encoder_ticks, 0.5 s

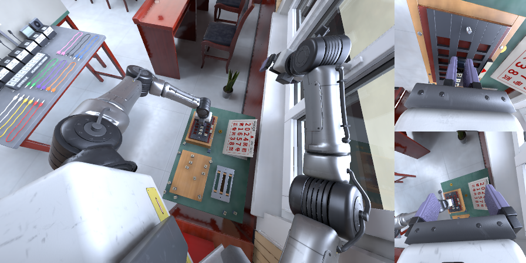R joints 79 -12 -59 57 56 -77 28, 633 205 517, 35 45 -82, 57 -80 -19, 94. L joints 41 56 -78 94 62 -62 -97, 424 341 103, -1 -6 -100, 66 -75 3, 16. Torso joints 510. Base. Head 57 68. Camera 191 47 874, 20 31 -93, 84 -54 0
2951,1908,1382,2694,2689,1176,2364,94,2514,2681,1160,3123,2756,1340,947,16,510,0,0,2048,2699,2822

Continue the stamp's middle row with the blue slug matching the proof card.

2951,1908,1382,2694,2689,1176,2364,94,2514,2669,1150,3125,2708,1324,983,7,510,0,0,2048,2699,2822
